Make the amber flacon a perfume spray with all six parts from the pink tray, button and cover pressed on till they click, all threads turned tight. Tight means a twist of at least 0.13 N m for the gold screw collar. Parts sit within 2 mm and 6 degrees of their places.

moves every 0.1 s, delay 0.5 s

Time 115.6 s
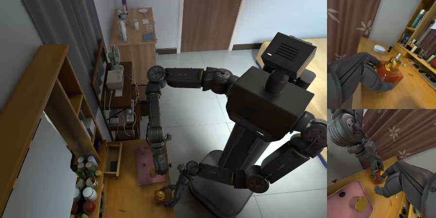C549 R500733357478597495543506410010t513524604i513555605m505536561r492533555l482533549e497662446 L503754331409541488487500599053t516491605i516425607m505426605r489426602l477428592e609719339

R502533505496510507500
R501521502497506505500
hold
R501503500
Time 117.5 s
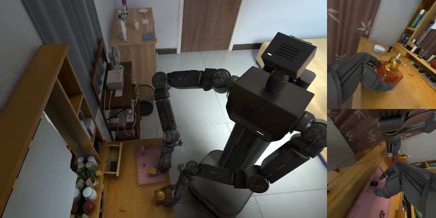C549 R501758369458591496511501401016t512519605i513559605m505537562r492534555l482533550e503678456 L503754331409541488487500599053t516491605i516425607m505426605r489426602l477428592e609719339

R501497500t500505500i501494500
R501487499500499500500t501504499i501496499
R501473499t501508497i501492497m500500498r500500498l500500498
R502456497500498500500t502512495i502488495m500500497l501500498e496476507
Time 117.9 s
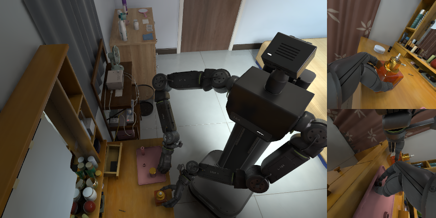C549 R501760369458591496510501401008t512525605i513554605m505536562r492534555l482533550e503680455 L503754331409541488487500599053t516491605i516425607m505426605r489426602l477428592e609719339

R502443494500496500500t501512496r500500497e495468509
R502436488501492500500t501513496i502488496m500500497l501501498
R502437481501488500500r500500498
R502444474501483500500m500500497r500500498l500500498
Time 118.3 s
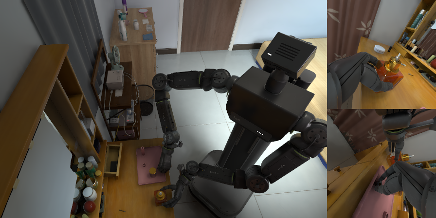C549 R501759369458591496511501401005t512527605i513552606m505536562r492534555l482533550e503679455 L503755331409541488487500599053t516491605i516425607m505426605r489426602l477428592e609719339

R501454469500479499500
R501465466500477499500m500500497r500500498l500500498
R501475464500476499500
R501483464500476500500m500500498r500500498l500501498
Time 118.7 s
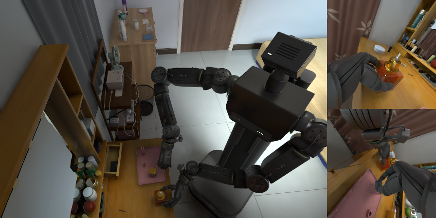C549 R501743367458591495515501401004t513528604i513551605m505537559r492534553l483533548e502670458 L503754331409541488487500599053t516491605i516425607m505426605r489426602l477428592e609719340

R500489464500476500500
R500494466500476500500m500501498r500501498l500501498 Li501506501m499512499r501503500
R500497467499476500500
R500501469499475500500
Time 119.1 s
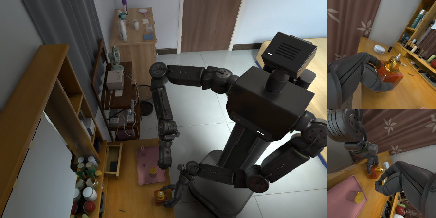C549 R501726357460591487536502407003t513528604i513551605m505537556r492534551l482533546e499662454 L503755331409541488487500599053t516491605i516425607m505426605r489426602l477428592e609719340

R501505471499475499500
R501512473500475499500r499501499
R502518477499476499500
R502524484499479500500
